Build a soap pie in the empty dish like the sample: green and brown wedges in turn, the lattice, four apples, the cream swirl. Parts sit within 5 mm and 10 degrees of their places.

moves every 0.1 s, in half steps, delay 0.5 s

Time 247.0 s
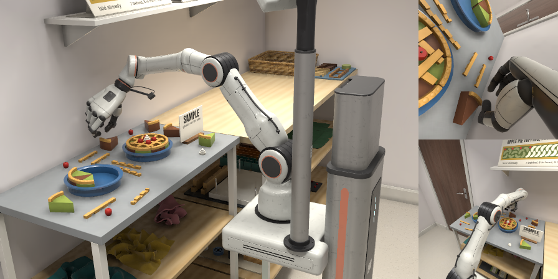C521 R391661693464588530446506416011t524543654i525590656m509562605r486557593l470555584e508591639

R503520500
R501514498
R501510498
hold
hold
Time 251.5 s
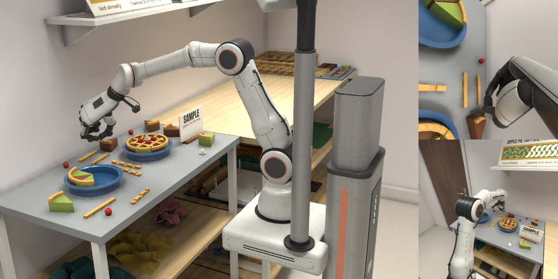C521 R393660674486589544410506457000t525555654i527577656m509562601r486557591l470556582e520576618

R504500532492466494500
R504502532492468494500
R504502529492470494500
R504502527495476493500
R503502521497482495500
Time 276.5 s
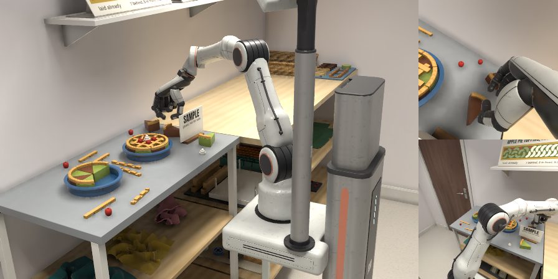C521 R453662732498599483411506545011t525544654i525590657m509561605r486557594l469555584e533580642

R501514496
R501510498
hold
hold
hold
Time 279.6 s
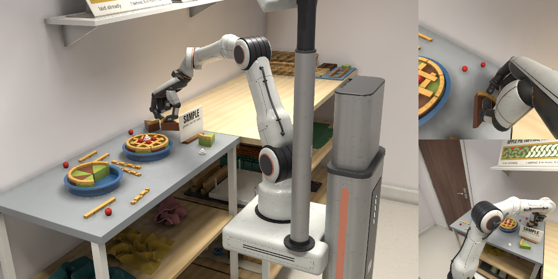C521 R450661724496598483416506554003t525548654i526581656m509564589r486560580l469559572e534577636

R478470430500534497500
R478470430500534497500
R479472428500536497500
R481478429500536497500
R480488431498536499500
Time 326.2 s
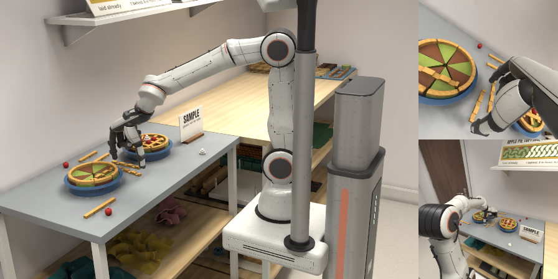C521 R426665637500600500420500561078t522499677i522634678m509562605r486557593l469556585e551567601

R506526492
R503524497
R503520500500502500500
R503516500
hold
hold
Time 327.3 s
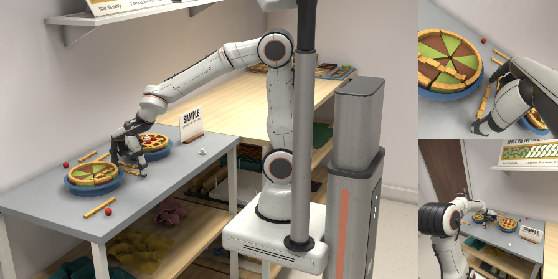C521 R426672635500600500421500561078t522499677i522634678m509562605r486557593l469556585e549567602

Rt500504500i500494500
Rt500504500i500494500
Ri500494500
Rt500504500i500494500
Rt499500500i500498500
Rt500504500i500496500m500500499r500500499l501500499
Rt500506500i500494500m500500495r500500496l501500496
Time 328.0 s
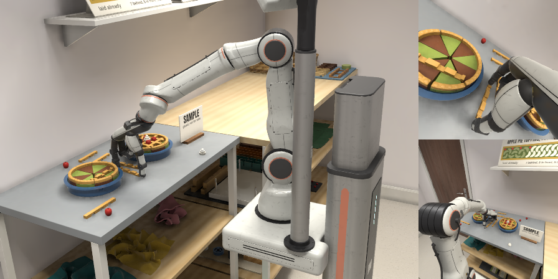C521 R426672635500600500421500561069t522504677i522625678m509562605r486557593l469556585e549567602

hold
Rt500507500i500492500m500500495r500500496l501501496
Rt500507500m500500496r500500496l501501496
Rt500507500m500500496r500500496
Rm500500496r500501497l500501497
R502498501
R503488500m500500498r499502498l500501498
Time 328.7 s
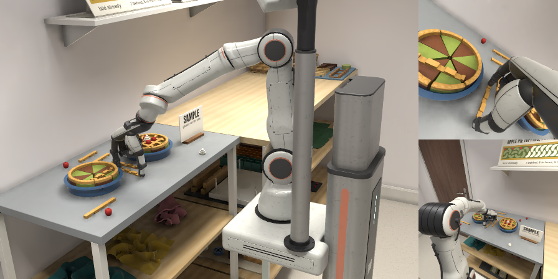C521 R426672635500600500421500561064t522507677i521621678m509562601r486557590l470556582e549567602

R504476498
R513468487500508500500t500507500i500492500r499502498
R523466475500516500500t500508500i500492500m500501499l500500499
R537476458501522498500t500508500i501492500m500501497r500502497l500501498
R536488460501522498500t500502500i500498491m500499512r500498511l501497509
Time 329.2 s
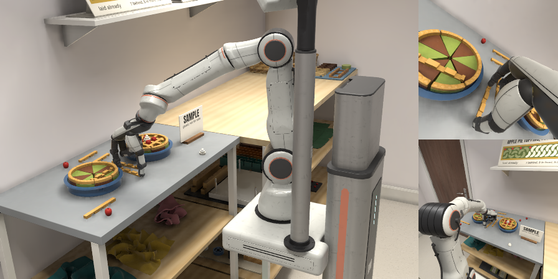C521 R426672635500600500421500561062t521508677i521620678m509562594r486557585l470558577e549567602

R519496477t500502497i500501491l501497510
R507500495498504499500t500504491i500502491
Ri500498491
Rt500501496i501496491
R502498501500500500500t499499501i501496491
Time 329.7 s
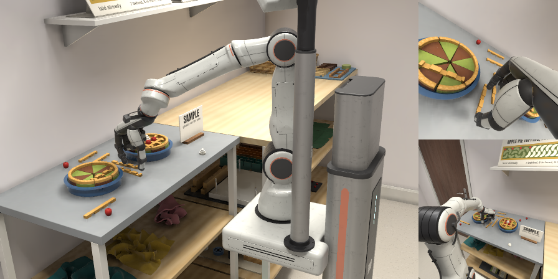C521 R431665630499600500428499569044t522520677i522607678m509563592r486560582l469559575e556567600

Rt500504495i501496495
Rt501506489i501496498
Ri501495500
Rt501503491i501495500
Rt501503495i501495500
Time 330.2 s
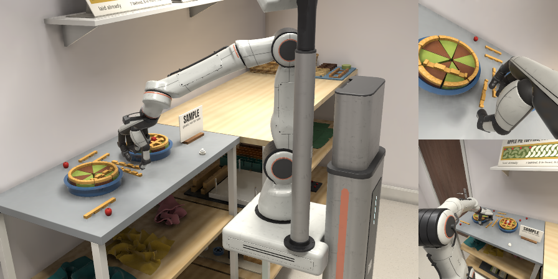C521 R433665627499600500432499573037t522525668i522603661m509562605r486557594l470556585e558567600

Rt501503497i500495500
Rt500504500i500495500
Rt500503500i500495500
Rt501506500i501495500
Rt501506500i501495500
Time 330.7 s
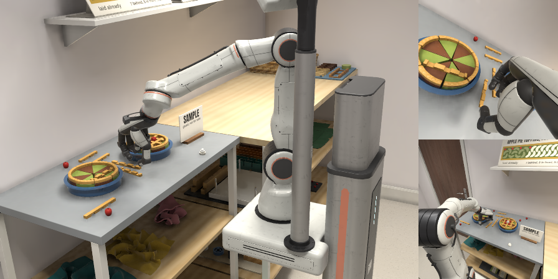C521 R433665627499600500432499573027t523531657i524596657m509562605r486557594l470556585e558567600

Rt501505500i501495500
Rt500504500i500495500
Rt500504500i500495500
Rt500504500i500495500
Rt500505500i501495500
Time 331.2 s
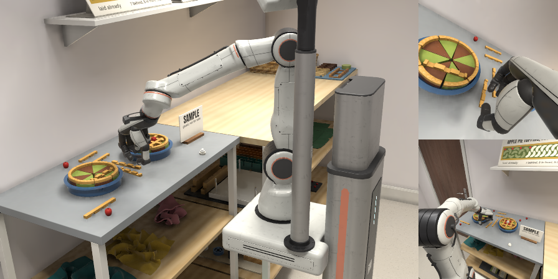C521 R433665627499600500432499573017t523537655i525588657m509562605r486557594l470556585e558567600

Rt500505500i501495500
Rt500505500i501494500
Rt500505500
Ri499504500
R502500501500504500500t500496500i498513500
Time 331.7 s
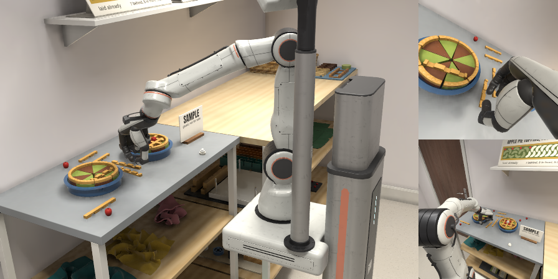C521 R433665627499600500432499573006t524544655i526581657m509562605r486557594l470556585e558567600

R503500500499508502500t500494500i498513500
R503500500499514502500
R504500501499522502500
R504502501499528502500
R504502501499532502500
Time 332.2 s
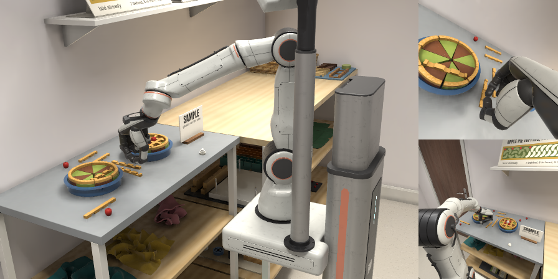C521 R433665627499600500432499573000t524552655i527575657m509562605r486557594l470556585e558567600

R504502501497536503500
R504502501499538504500
R504502501500538503500
R506502499499536502500
R506504499499536502500
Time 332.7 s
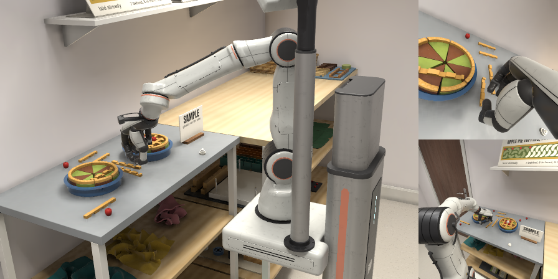C521 R434665627498600499445499584008t524545655i525588657m509562605r486557594l470556585e555567601

R504504501500536503500
R504502501500538503500
R506502499499538504500
R506502499500536503500
R504502501500536503500
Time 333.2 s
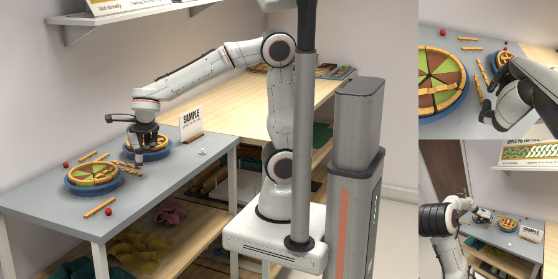C521 R435666627493600499478499597008t524545655i525588657m509562605r486557594l470556585e549568600

R503504500500536503500
R506504499500538503500
R504502498500536503500
R504502498500536503500
R504504501502532501500
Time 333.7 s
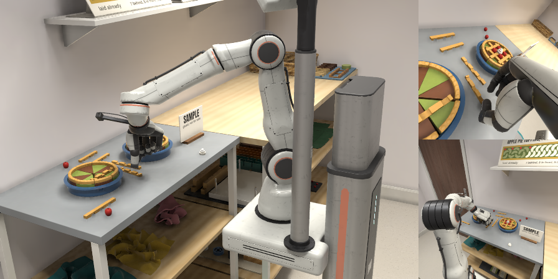C521 R436667627489599502513500599008t524545655i525588657m509562605r486557594l470556585e540568600

R504506501502526501500
R503506500502518501500
R503504500500514500500
R502502501
R503500503500502500500
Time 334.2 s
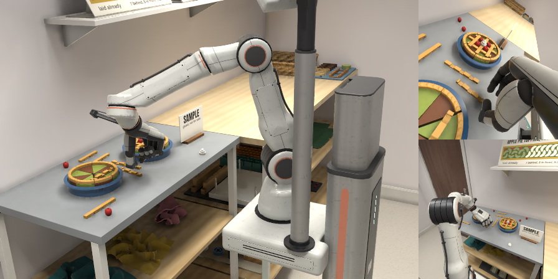C521 R436667627487599507546500589008t524545655i525588657m509562605r486557594l470556585e531571599

hold
hold
R502508504
R502520507
R502528507
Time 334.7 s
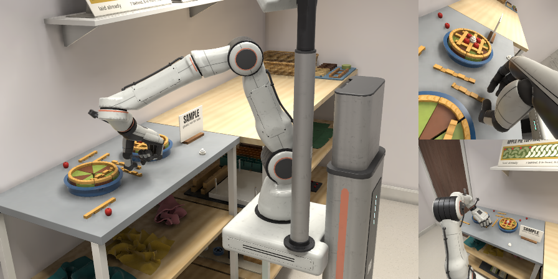C521 R437669627488599510561500579008t524545655i525588657m509562605r486557594l470556585e526572598

R501530506
R500528503
R502522501
R504516501499500502500
R504510501
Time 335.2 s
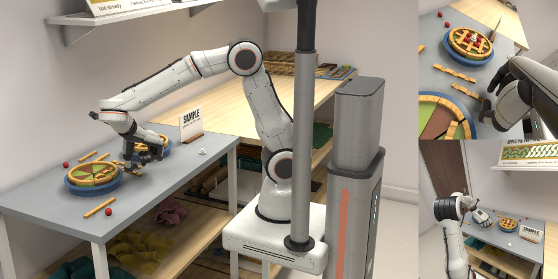C521 R437671628488599510561500579008t524545655i525588657m509562605r486557594l470556585e525572599

R502504501
hold
Ri500500499
Rt500499500
Rt500503500i500497500
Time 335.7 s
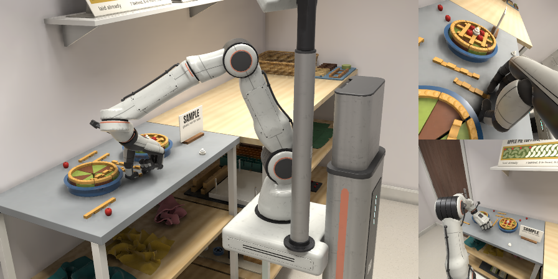C521 R437679628487599510561500579008t524545655i525588657m509562605r486557594l470556585e522573599

R503496500t500504501i500496501
R503492500i500496501
Rt500503500i500495500
R502496501t500503500i501494500
Rt500503500i501494500
Rt500503500i501494500
Rt500501498i500498498r500500499
Rt501504497i501496496m500500496r500500496l501501497
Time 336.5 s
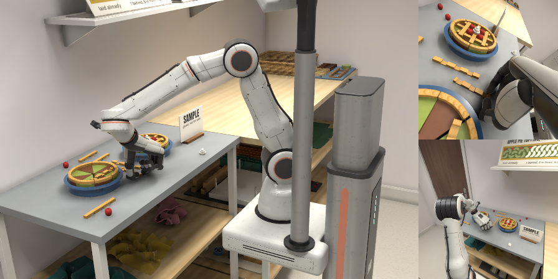C521 R437678628487599509561500579003t524549655i525585657m509562605r486557594l470556585e523573599

R503498500t501507496i501494495m500499495l501501496
R512498495i501494497m500500495r500500496
R520496488i501493497m500500495r500500496l501501496
R528496482m500500496r500501496
R531498479m500500496r500501496l500501497
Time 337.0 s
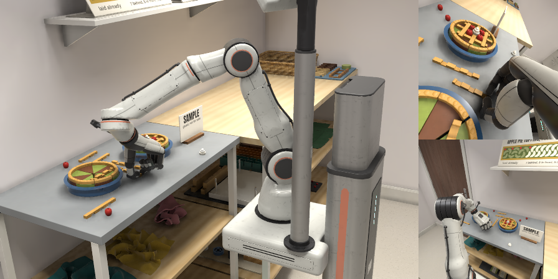C521 R437678628487599509561500579000t524551655i526579658m509562605r486557594l470556585e523573599

R527498481m500500496r500501496l500501497
R523498485t501508497m500500496r500501496l500501497
R517500488m500500496r500501496l500501497
R514500493
R507500498m500502498r499502498l500501498
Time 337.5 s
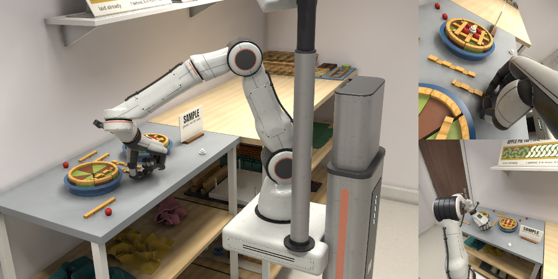C521 R440678626487599509561500579000t524551654i526579657m509562597r486558587l470557578e526572598

hold
hold
Rt501504498i501496498
Rt500499500i500499500m500499501r500499500l500500501
Ri500501500
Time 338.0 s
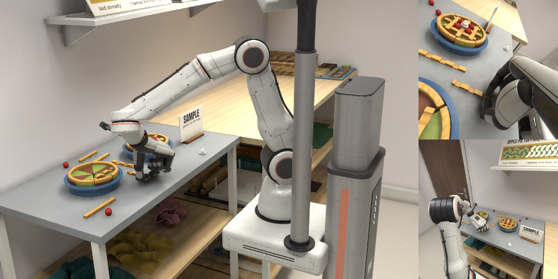C521 R445678622487599510561500579000t524552655i526579657m510562591r486559581l469559574e530571597

Rt500498500i500502500m500499500
Rt500498500i500503500
Rt500497500i499503500
Rt500495500i499507500m500499506r500500504l501497504
Rt500496500m500499509r500499505l500499504
Rm499499510l501498507
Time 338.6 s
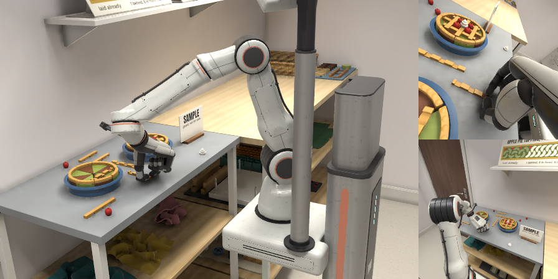C521 R446678621487599509561500579000t524551655i526579657m510563591r486560580l468560573e530571597

Rm499501508r500498508l501500504
hold
Rt501501500m500501503r500499506l500500502
Rm500500502
Rl500499502
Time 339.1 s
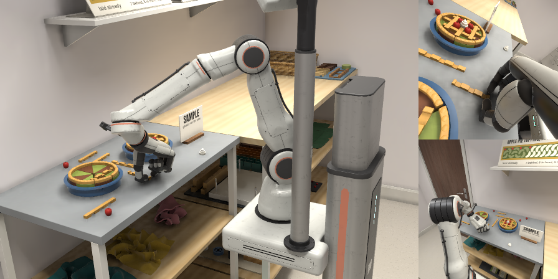C521 R446678621487599509561500579007t524546655i525587657m510561596r486559584l469558577e530571597

Rl501499501
Rl501499501
Rl501499501
R499498502498500499500l501499501
R495496506497498495500
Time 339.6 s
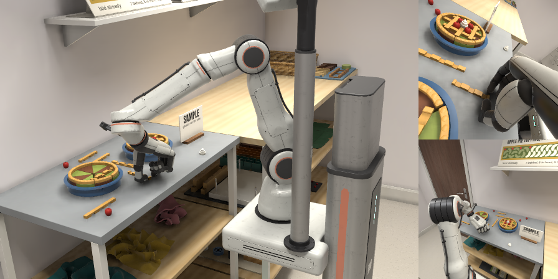C521 R446678621487599509561500579008t525546655i525589657m509561605r486557593l469557583e530571597

R488494511494496492500
R484492513492496491500
R481492513492496491500
R483492514493496489500
R485496511495496491500
R491506508495498493500
R496514505497498497500
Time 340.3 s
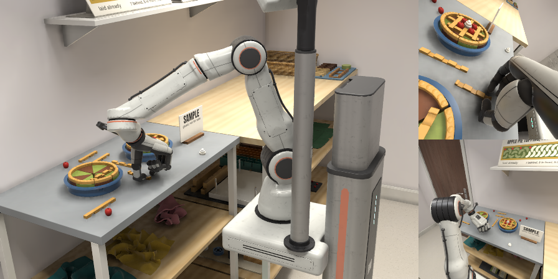C521 R444677623491599506559500580008t525546655i525589657m509561605r486557594l470555584e528571598

R500514503
R502508501
hold
hold
R500498500t500502500i500498500
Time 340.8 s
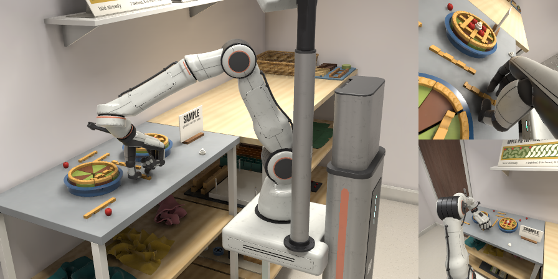C521 R440677625500600500557500582008t525546655i525589657m509561605r486557594l470555584e521574599

R500494500t500505500i500495500
R502494501
Rt500504500i501495500
Ri501495500
R503498500t500503500i501495500
Ri500495500
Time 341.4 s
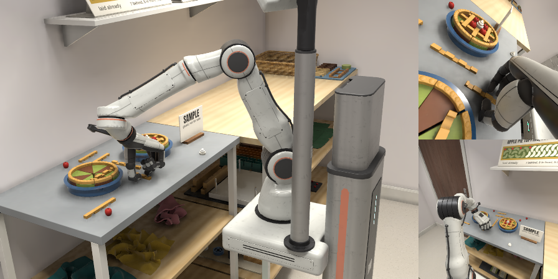C521 R440679625500600500557500582007t525546655i525588657m509561605r486557594l470555584e520574599

Rt500500499i500499499
R502496501t500503497i500497497m500500498r500501498l500501498
R502484501t501506496i501494496m500500495r500500496l501500496
R500470500500498500500r500500496l501501496
R494454501500492500500t500507497i501493497m500500495r500500496l501501496
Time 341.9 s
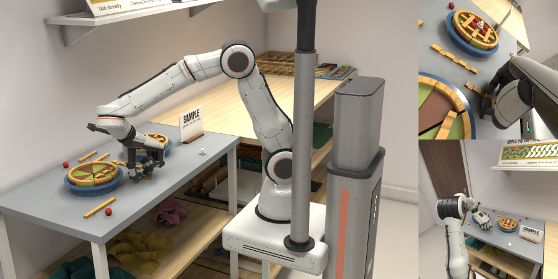C521 R440678625500600500557500582000t525551655i526581657m509561605r486557594l470555584e520574599

R487442500501486498500m500500496r500500496l501501497
R478438498501476498500m500500496r500501496l500501497
R471442497503466500500t501507497m500500496r500501496l500501497
R469452497504462498500m500500496r500501496l500501497
R466464497504462498500m500500496r500501496l500501497
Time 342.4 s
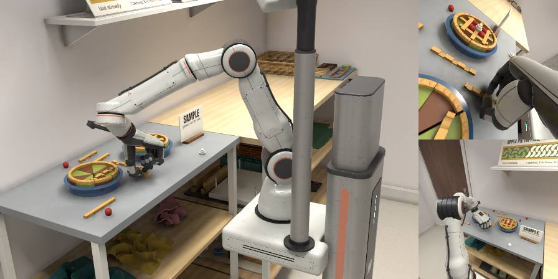C521 R440675625500600500556500583000t525552654i526579656m509562601r486557590l470556580e522574599

R466480497504462501500m500501496l500501497
R466490497503462503500r499502498l500501498
R467498496503460503500m500502498r499502498
R467500496503460503500
R469502497503462503500r500502499
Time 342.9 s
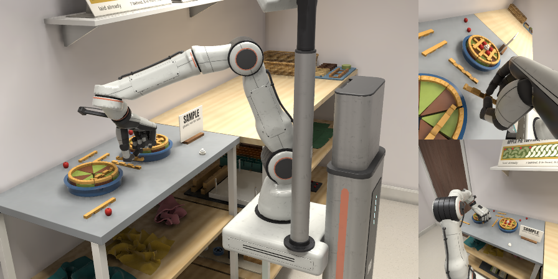C521 R433660625501600502534498594000t524552654i526579656m509562594r486558584l470558575e526572598

R469502497503462503500
R469502497503462505500
R469502497503460505500
R469500497502460504500
R467500499502462504500
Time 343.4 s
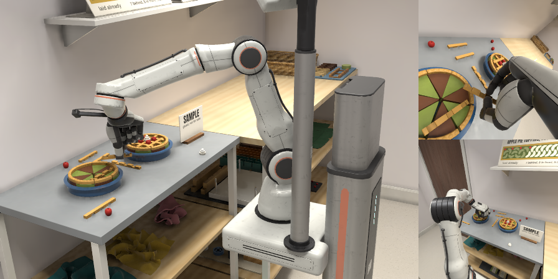C521 R423657624501600506497494600000t524552654i526579656m509564589r486560580l469559572e528571598

R467500499502462504500
R469502497502460504500
R469502497502462507500
R467502499502462507500
R469502500501462506500
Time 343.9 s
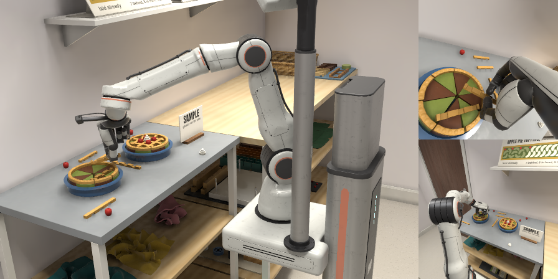C521 R413658623498600509462491592000t524552654i526579656m509564589r486561580l469559572e532570598

R470500498499462507500
R474500499499468507500
R480502499499474504500
R486506501499482504500
R492504501499488504500
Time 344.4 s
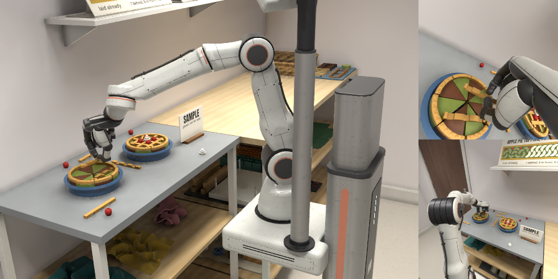C521 R403659622492599510432487572000t524552654i526579656m509564589r486561580l469559572e534570600

R499502502
hold
hold
R502498501499500502500
hold
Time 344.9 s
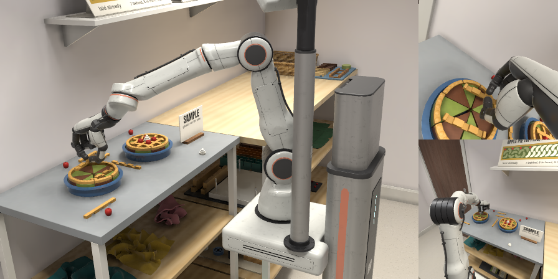C521 R396660621487599508415485550000t524552654i526579656m509564589r486561580l469559572e533570601

hold
R503502500499502502500
R503506500496504502500
R503508500495504503500
R503508503495504503500
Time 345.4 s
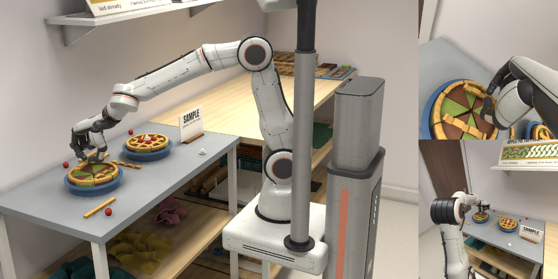C521 R395660621486599507414484548000t524552654i526579656m509564589r486561580l469559572e534570601

R503510503495504503500
R503512500496504505500
R503512500
R503510500
R502508501
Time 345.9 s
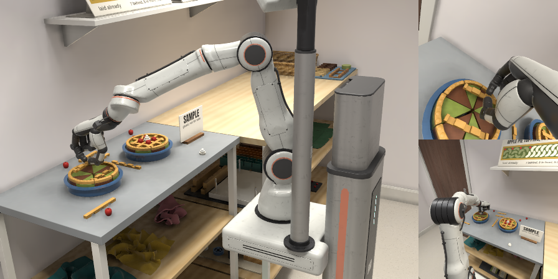C521 R395662621485599505415484550000t524552654i526579656m509564589r486561580l469559572e533570602

R502506501
hold
R503500500
hold
hold
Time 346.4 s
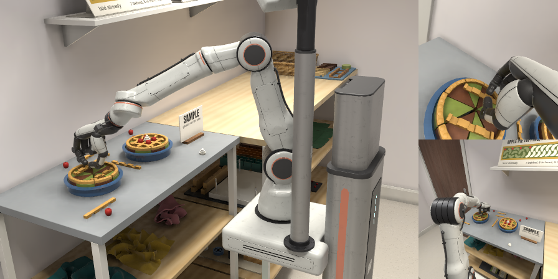C521 R395665621482598503417483553000t524552654i526579656m509564589r486561580l469559572e533570602

Rt502505498i501495497
Rt500502499i500498499
Rt500499500i500501500
Ri500502500
Rt500497500i500503500
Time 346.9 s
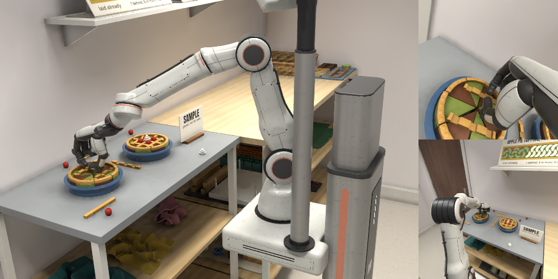C521 R395666621482598503417483553000t524552654i526579656m509564589r486561580l469559572e533570602

Rt500496500i499505500m500499505r500499502l500499502
Rt500497500m500498510r500499505l501497507
Rt500499500m500497511r500498505l500498505
Ri500501500m500498506r500497509l501497505
Rm500499504r500498507l501498504
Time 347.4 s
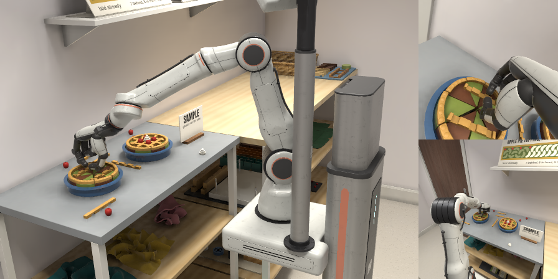C521 R395666621482598503417483553000t524551654i526581656m509564589r486561580l469559572e533570602

Rm500500503r500499507l501498504
Rr500500503l501500503
Rm500501502r500500502
R503496503m499501502l500501502
R503484503500502500500
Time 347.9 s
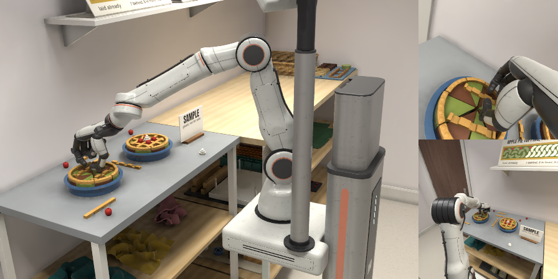C521 R395666621482598503417483553004t524548654i525586657m509560601r486557589l469555579e533570602

R504470501
R507460504497508500500m500501501
R512460507497516500500
R519476511496526499500
R525492513494532501500
R526500516494534501500
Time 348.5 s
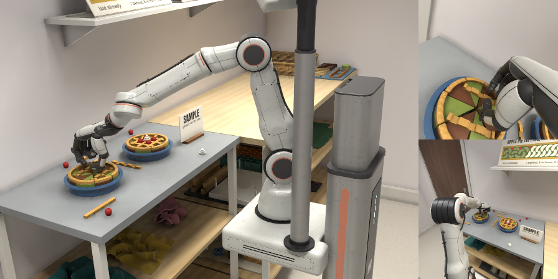C521 R395665621482598503417483553005t524548654i525586657m509561604r486557594l469555584e533570602

R527500517494536501500
R528502516496538502500
R528502516496538502500
R528502516496536502500
R527502515496536502500
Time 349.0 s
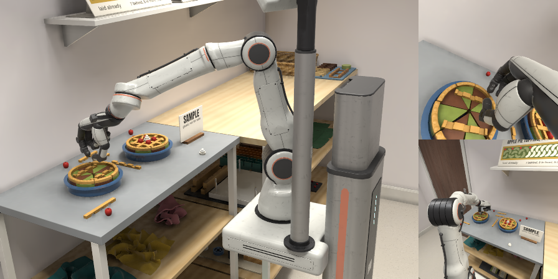C521 R399658623482598502428485568005t524548654i525586657m509562605r486557594l469555584e536569601

R528502516496538502500
R527502517496538502500
R527502517495536503500
R527502515496536505500
R528504516497538503500
